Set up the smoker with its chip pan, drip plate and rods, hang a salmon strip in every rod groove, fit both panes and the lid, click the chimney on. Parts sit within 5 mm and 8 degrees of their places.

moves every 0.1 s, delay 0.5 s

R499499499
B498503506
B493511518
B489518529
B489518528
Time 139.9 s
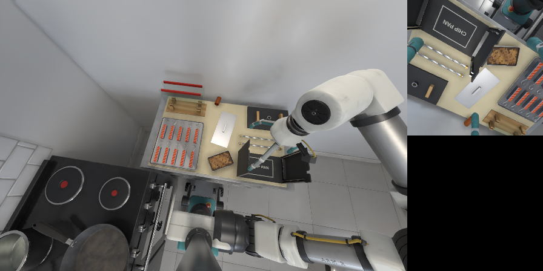C569 R553623284500600500401500515175t500404700i583548700m417548700e603575215

B494511516
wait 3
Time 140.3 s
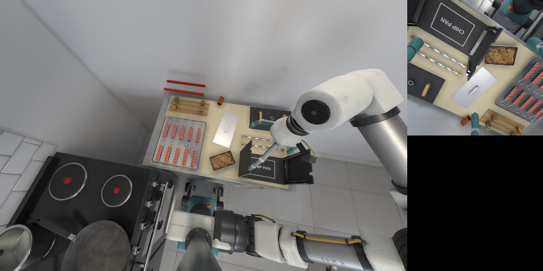C569 R551623285499600500401499515175t500404700i583548700m417548700e601575214

hold
hold
hold
R496498499 B500500500
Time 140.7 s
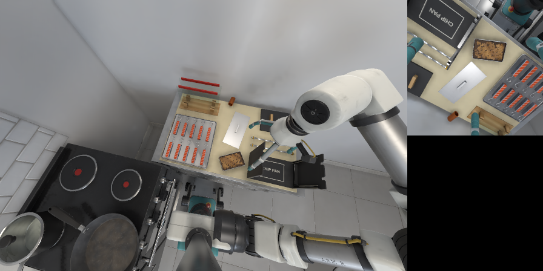C569 R554623284500600500401500515175t500404700i583548700m417548700e605575214

hold
hold
hold
hold
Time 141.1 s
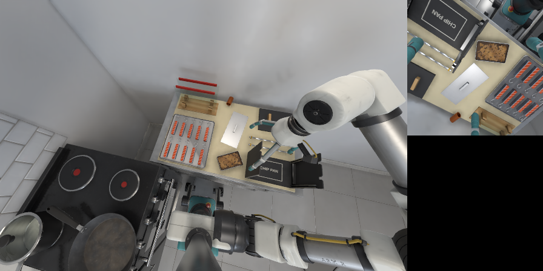C569 R553623284499600500401499515175t500404700i583548700m417548700e603576215

hold
hold
hold
hold
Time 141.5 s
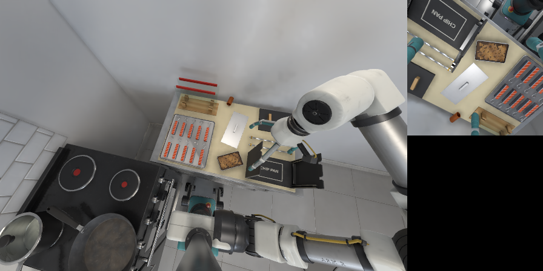C569 R553623284500600500401500515175t500404700i583548700m417548700e603576215

hold
R498496498e498496495
R498490498e492486488
R498483497501500500500e486474482
R498476496e483465479
R498470497e481460479
R498465497e479458481
R498465499e481459485
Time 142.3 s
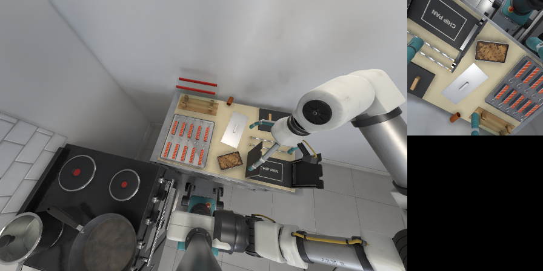C569 R553623284500600500401500515175t500404700i583548700m417548700e603576214

R498467499e485462488
R499469499e490465491
R499469500e494468494
R499471500e497470496
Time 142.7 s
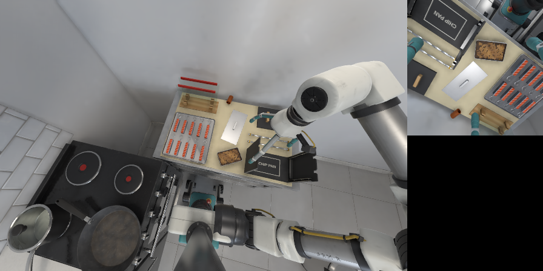C569 R554623292499600501401499515175t500404700i583548700m417548700e598573217

R499471500e499472499
R499472500e501473499
R499471500e502474500
R499472500e503474501
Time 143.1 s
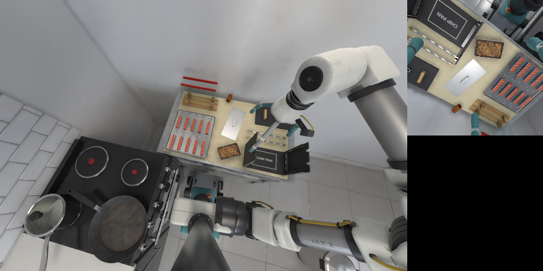C569 R556622303499600501401499515175t500404700i583548700m417548700e594570223

R498471500e503474501
R498471500e503474501
R499472500e503474501
R499471500e503474501
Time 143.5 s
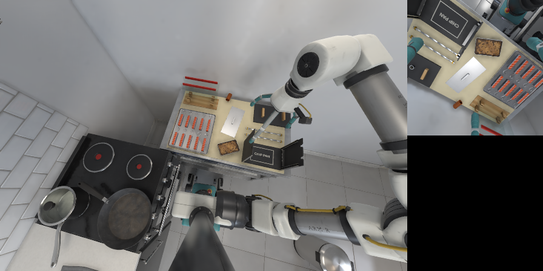C569 R557622311499600501401499515175t500404700i583548700m417548700e594569231

R499472500e503474501
R498472500e503474501
R498472500e503474501
R498471500500500500500e503474501
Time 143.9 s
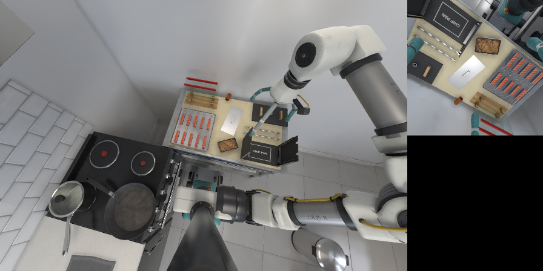C569 R558623319499600501401499515175t500404700i583548700m417548700e595570238

R499472500e503474501
R499476500e504474501
R499481500e505478501
R498488499e504486501
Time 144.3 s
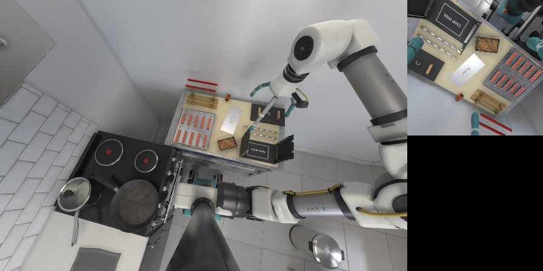C569 R559623324499600501401499515175t500404700i583548700m417548700e595570244

hold
hold
R499497499
hold
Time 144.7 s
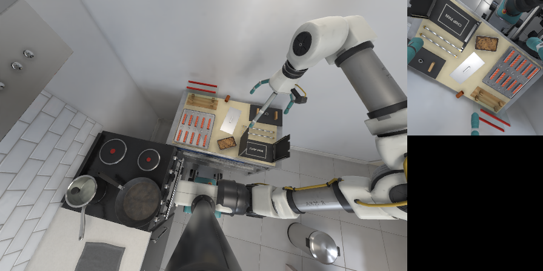C569 R559624328499600500401499515175t500404700i583548700m417548700e596570248

hold
hold
hold
hold
R503498497
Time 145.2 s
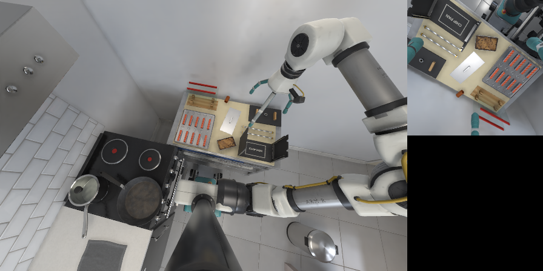C569 R559625329499600500401499515175t500404700i583548700m417548700e596570249

R509497495501501501500
R519496492502501501500e513506485
R528496489503502502500e518509478
R537496485504502503500e522513471
R544498481504502504500e527518465
R551501477505501505500e531524460
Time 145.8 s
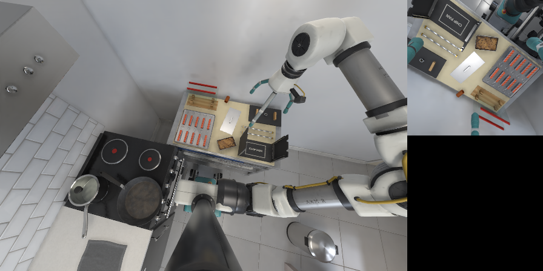C569 R560625329499600500401499515175t500404700i583548700m417548700e597570249

R555505473505501505500e534530457
R557510471506500506500e537537455
R556517469506499508500e539545455
R554525470506497509500e540552457
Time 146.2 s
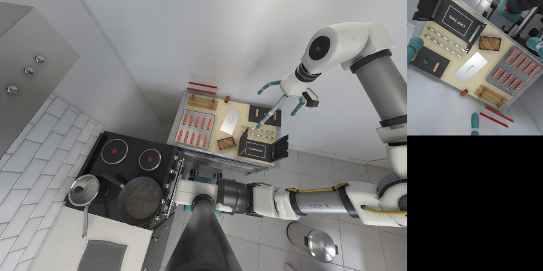C569 R569624326497600504402496517175t500404700i583548700m417548700e601572243

R549533471506494510500e541560462
R541541475506491510500e540566468
R532547480506488511500e539572476
R521552486506485511500e536575485
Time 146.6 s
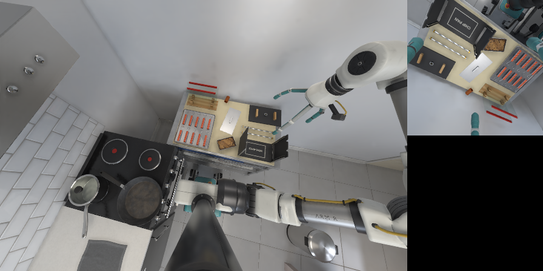C569 R586626319490599510402489517175t500404700i583548700m417548700e611580230

R510555494506483511500e534577496
R498556501506480510500e531578507
R487554508506477508500e527574518
R477551514507474507500e523571527
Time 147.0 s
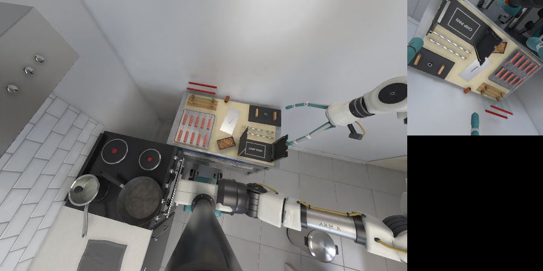C569 R601636311478596516403476510175t500404700i583548700m417548700e622597218

R468546519507473505500e518563536
R461541522507472504500e515556542
R456535523508471502500e509546545
R453529523508471501500
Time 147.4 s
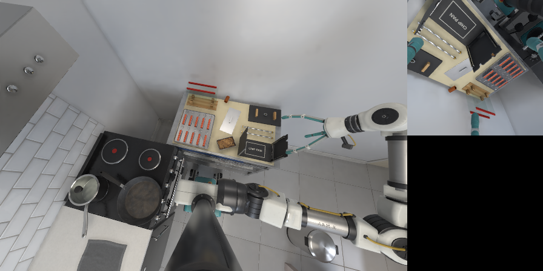C569 R603653309463591517407465490175t500404700i583548700m417548700e633620215

R452523521508472500500
R453519519507474499500e500521545
R456515516507476498500e498507537
R459511513507478497500e497498532
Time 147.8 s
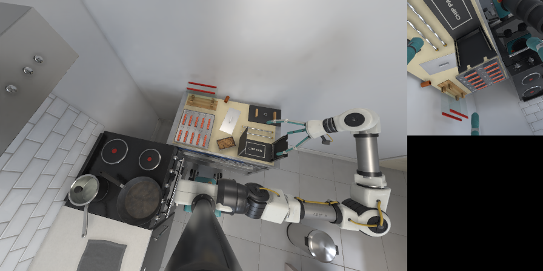C569 R594668314454588512416461462175t500404700i583548700m417548700e639641225

R463508510506480497500e496498531
R469506508505483497500e496500527
R476504506504487497500e497499519
R483502504503491498500
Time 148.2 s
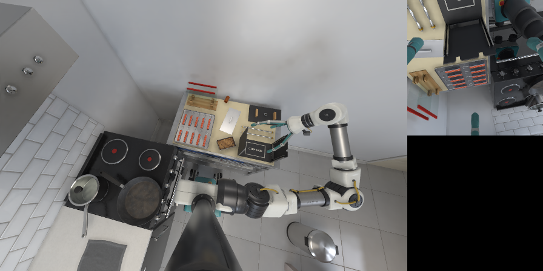C569 R580676320451587504432465436175t500404700i583548700m417548700e640655242

R489500502
R494499500501497499500
hold
R498499499
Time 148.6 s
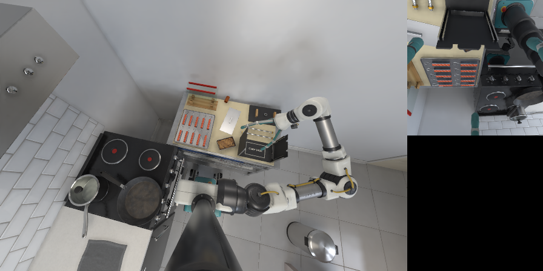C569 R569679323454589500446471421175t500404700i583548700m417548700e640656253

hold
hold
hold
hold
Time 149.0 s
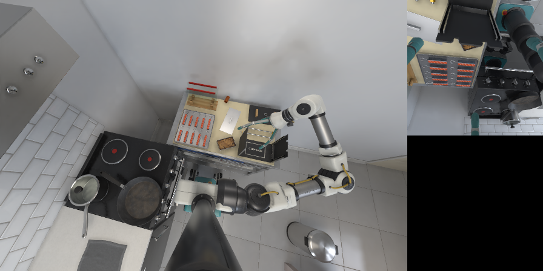C569 R566680324455589498451474417175t500404700i583548700m417548700e639656257

R497498498
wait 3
R498498499
R497499499
R492500501501497500500
R484502504502493499500e498499510
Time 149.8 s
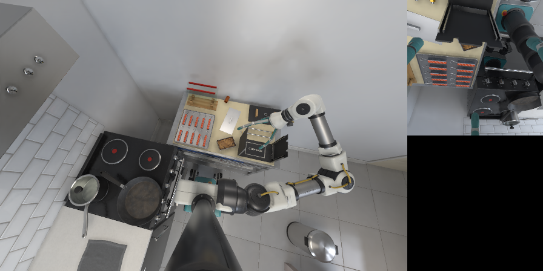C569 R566680324455589498451474417175t500404700i583548700m417548700e639656258

R474504507504488497500e495497521
R464506509505484495500e492491530
R455507510507479493500e488487539
R449509509508475491500e483481547
R446510508509472489500e480474549
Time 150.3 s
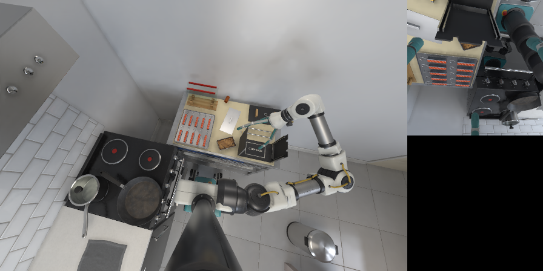C569 R565680324455589498452474416175t500404700i583548700m417548700e639656259

R446511506509471487500
R450511503509470485500
R457512501509471483500e471456542
R465512500509474483500e472448532
